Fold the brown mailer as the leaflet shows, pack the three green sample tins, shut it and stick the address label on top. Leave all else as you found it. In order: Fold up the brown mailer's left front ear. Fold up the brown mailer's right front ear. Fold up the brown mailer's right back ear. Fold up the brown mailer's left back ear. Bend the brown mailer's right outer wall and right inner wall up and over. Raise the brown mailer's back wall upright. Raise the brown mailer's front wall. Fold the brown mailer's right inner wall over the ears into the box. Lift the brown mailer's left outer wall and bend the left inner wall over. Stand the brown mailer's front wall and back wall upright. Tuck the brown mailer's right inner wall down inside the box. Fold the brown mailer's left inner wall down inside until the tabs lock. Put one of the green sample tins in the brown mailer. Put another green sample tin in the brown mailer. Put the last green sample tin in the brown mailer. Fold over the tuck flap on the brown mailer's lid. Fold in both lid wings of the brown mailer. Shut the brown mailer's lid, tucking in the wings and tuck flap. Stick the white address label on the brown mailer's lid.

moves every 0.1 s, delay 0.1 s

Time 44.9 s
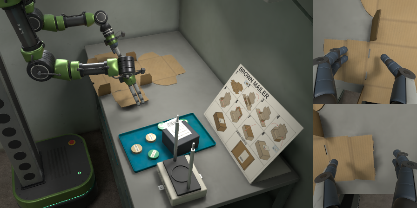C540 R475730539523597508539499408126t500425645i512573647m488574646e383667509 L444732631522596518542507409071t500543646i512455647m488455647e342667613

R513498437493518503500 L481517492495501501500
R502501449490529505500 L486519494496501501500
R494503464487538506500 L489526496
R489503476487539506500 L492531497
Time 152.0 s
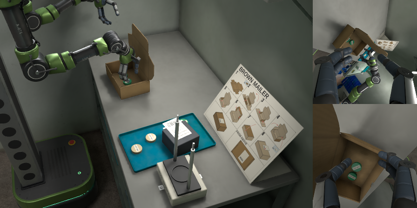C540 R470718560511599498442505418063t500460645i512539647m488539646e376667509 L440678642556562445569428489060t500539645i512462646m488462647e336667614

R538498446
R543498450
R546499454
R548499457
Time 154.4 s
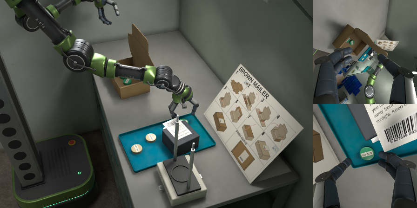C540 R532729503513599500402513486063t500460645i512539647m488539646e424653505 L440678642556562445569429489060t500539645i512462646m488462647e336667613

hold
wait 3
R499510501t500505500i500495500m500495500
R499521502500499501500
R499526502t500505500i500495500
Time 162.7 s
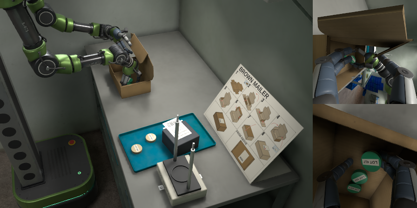C540 R468741573503600500429502430057t500463645i512540647m488535647e384667514 L463708612566535434513408464060t500539646i512463647m488462647e356664621

hold
Ri500499500 Lt500493499
Ri500499500m500507501 Lt500495499
Ri500498500m500506501
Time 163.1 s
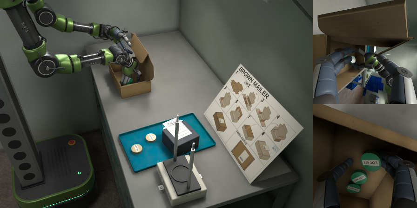C540 R468742573503600500429502430058t500463645i512539647m488539647e384667514 L463708611566535434513408464057t500537646i512463647m488462647e356664621

Ri500497500m500505501 Lt500496499
R497505498 L499497499503504498500t500496500i500502500m500502500
R497503498i500496500m500504501 L499488499508510492500t500494499i500505499m500504499
R498501498i500496500m500504502 L500481498512516487500
R498499498i500495500m500503502 L500478498515519484500t500501500i500501500m500501500
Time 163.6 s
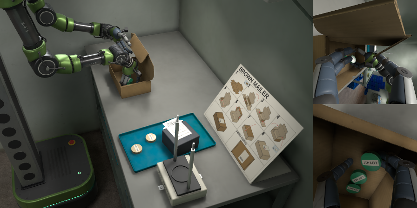C540 R468742573502600500429501430058t500463645i512538647m488538647e384667514 L463707611565535432508409460055t500535645i512464647m488464646e357663622

R497490498500499498500 L499476498513517486500t500503501
R496475497500499496500i500499500m500502501 L498474498t500504501
R494462493500499495500m500498499 L497473500502504497500
R490456487500499495500m500495498 L495475502499499502500
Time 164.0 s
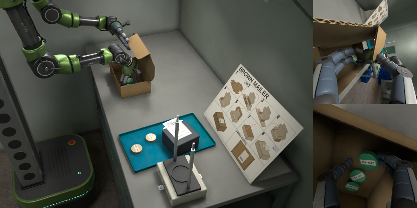C540 R467739572504600499429502429057t500463645i512534647m488540648e382667513 L463699611557535426485416448054t500536645i512465646m488465646e362662625

R488457479499499496500 L494479506497497504500
R488460471499500498500m500497499 L493483509496496506500
R494465466499499498500i500501500 L492488511496496505500t500499500
R504469462500496498500 L492492514497497503500
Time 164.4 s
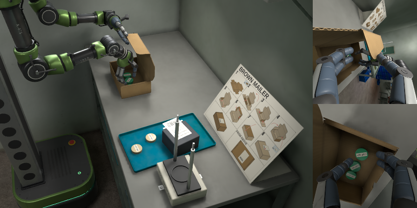C540 R464724566509600499430506429054t500463645i512534647m488536647e374667507 L461691612557536426489414450055t500537646i512465646m488465646e358663623

R514473465501488494500 L490496517
R521477471503477489500 L487498521500499501500
R524480480504469483500 L486499524502500500500
R525481487506465479500 L488499523505500498500
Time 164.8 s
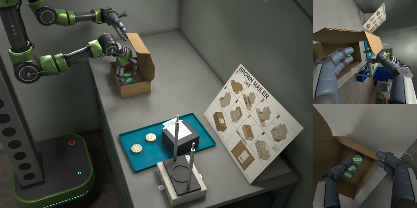C540 R468714555515599502440511421054t500463645i512535647m488535646e369667505 L458689618558536427493413452055t500536646i512465646m488465646e355664624

R523483492507463478500 L491499521509500495500
R522484496507462477500 L495499519514501493500
R520485497507462476500 L498500515519501491500
R518485498508462476500 L500502512523501490500
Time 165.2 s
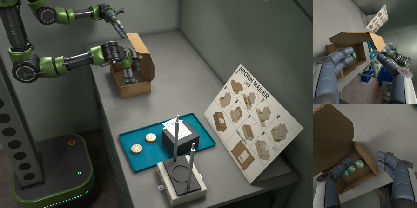C540 R476709552534592520483527405054t500463645i512535647m488535646e370667506 L455689626560540430489418444055t500536646i512465646m488465646e355663626

R515486496508463476500 L500504509526501488500
R514487496507463476500 L500506506527502488500
R512488494507464476500 L499509504528502487500
R512489493506464475500 L498512502528502487500
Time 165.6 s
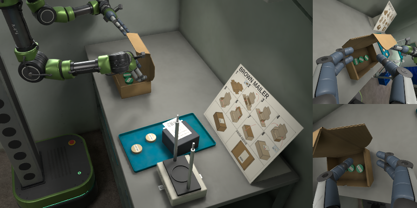C540 R482704551543578545533533411054t500463645i512535647m488535646e377667507 L456691630565550443479439423055t500536646i512465646m488465646e353664625

R511491492506465475500 L497516500527501487500
R511492491505465475500 L496520499527501488500
R508494491504472480500 L496517499523501490500
R505496494502483488500 L497511500
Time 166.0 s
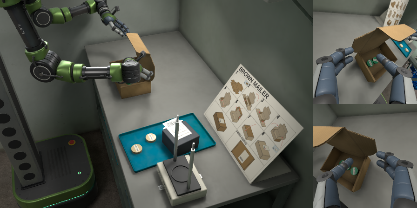C540 R486700549540561568574522437054t500463645i512535647m488535646e391666506 L455696631572556459471471409055t500536646i512465646m488465646e349665621

L498504500
hold
hold
R499499501500500500500
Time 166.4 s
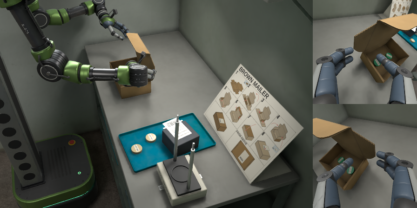C540 R488699548536556575585514449054t500463645i512535647m488535646e397664505 L455699631575556466469484406055t500536646i512465646m488465646e346666619

R501500502 L502501500
R513507508501500502500 L516505503499501501500
R524513514501500504500 L530510506498501502500
R527513518501501504500 L537512505498501503500
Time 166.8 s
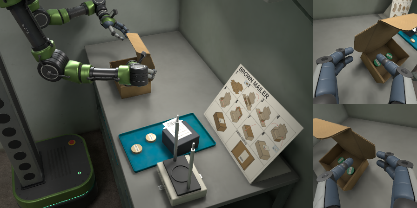C540 R489700549535556575585515449054t500463645i512535647m488535646e398664505 L456700631575556465469484406055t500536646i512465646m488465646e348666620

R521510518500502504500 L534512501499500503500
R508505520499504503500 L525507492499498502500
R497501521499507502500 L516503483499494501500
R489499520500516501500 L508500478499486500500
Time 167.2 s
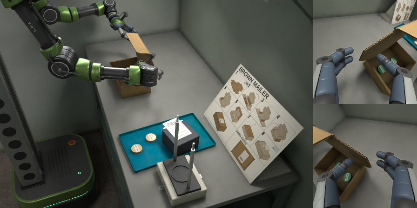C540 R497704555534557575583520448054t500463645i512535647m488535646e407661506 L469704632573558464469481407055t500536646i512465646m488465646e359662625

R486499517500525500500 L502500477500477500500
R485499513501534501500 L498499480499468500500
R485498510502539501500 L495499483498461500500
R484498507502542502500 L492498485497457500500
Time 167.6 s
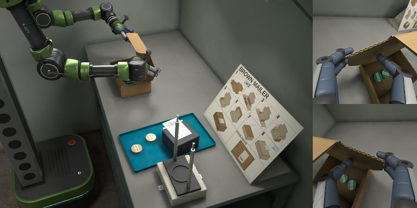C540 R494704561551558564567520428055t500463645i512535647m488535646e391666508 L471705625579559481492480402055t500536646i512465647m488464646e350665618

R483498506503543502500 L490498485497456500500m500502500
R483498507503538503500m500496500 L491497485496461500500m500504500
R485498508503532503500m500495500 L493497485495467501500m500505500
R487498509503527503500m500495500 L496498485495472501500m500505500
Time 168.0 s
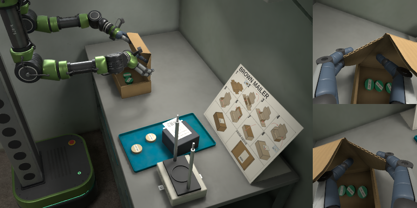C540 R489704563573559534525523406055t500464645i512535647m488538647e370667506 L468704621577560519539478411055t500536645i512465647m488462646e334667610

R488499512503523503500m500495500 L499498483495476501500
R488499516503520503500t500499501 L502497479495479501500t500502500
R487497520504516502500m500496500 L504496475495484500500m500503500
R488497524505509500500 L507496473496490498500
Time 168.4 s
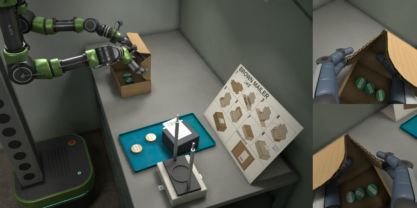C540 R485704566577562514496526404053t500465645i512535647m488536647e365667503 L467704616567564538564475428053t500535645i512465647m488465647e332667610

R491497519504503499500 L506497479t500502500
R498499502501499500500m500496499 L499498498500500499500
R505500484498496501500 L493500515501503501500m500505499
R508501477496491500500m500496499 L491501524503509501500
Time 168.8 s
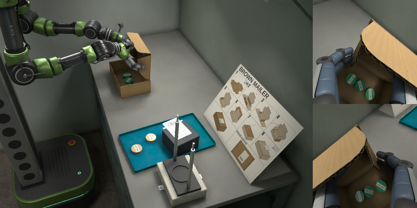C540 R483703572578562511489530405054t500464646i512535647m488535647e365667502 L469703610565564541569471434055t500536645i512465647m488464647e335667609

R509501479496486497500 L492501523504514499500t500500501
R509501482497483495500 L494501521505517497500t500499500
R504499482498484495500 L490498517505515496500
R492496478499490497500m500499500 L477496511503510497500m500499500
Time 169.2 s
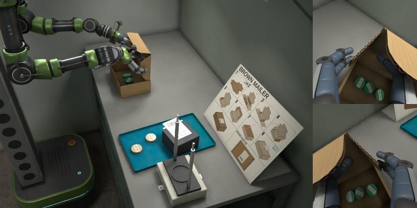C540 R486704564577561519503526403053t500464646i512535647m488533646e364667503 L467704617570562534560474424054t500537646i512465647m488467646e331667610

R479494473500495499500t500500499m500502500 L463493507501505499500m500498500
R470494470501498501500 L455492504499502501500m500497500
R469492470502499502500m500503500 L457490504497501503500
R475490475504497502500 L468486504493501507500
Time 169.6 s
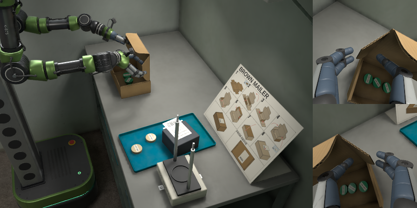C540 R481703556576560526513525404053t500464645i512535647m488533646e357666503 L457702621574560529552475418053t500536645i512465647m488467646e320667608

R483487480508495503500 L481480504489501513500
R491483485513492503500 L493471505483501521500
R496479489518488504500 L500463507478501528500
R501474492525484505500 L502456507474502533500
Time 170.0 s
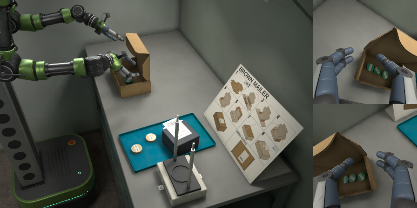C540 R474698549572559535517534407054t500464645i512535647m488535646e351665505 L448696621566572520554472421054t500536645i512465647m488465646e318666607

R505473495530481506500 L501452507472502536500
R508475499533479506500 L500450506471502538500
R508480502530481505500 L498455505474502535500
R505487502520488503500 L498469503483501523500
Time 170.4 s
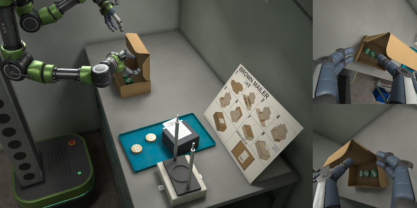C540 R475690548558547566531563428054t500464645i512535647m488535646e362667508 L448682623532594491564471429054t500536645i512465647m488465646e343667614

hold
R498497501503498501500
R497498500 L497498499499501501500
L498499500
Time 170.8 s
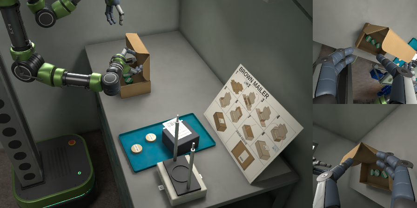C540 R476686549549536579535575444054t500464645i512535647m488535646e370667508 L448675623513596477569474432054t500536645i512465647m488465646e356664619

hold
hold
hold
hold
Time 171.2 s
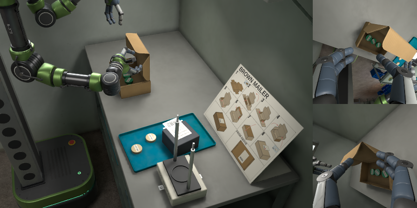C540 R476686549549536580535575444054t500464645i512535647m488535646e370667508 L447674623512596476568474432054t500536645i512465647m488465646e357664620

R499499500
hold
hold
hold
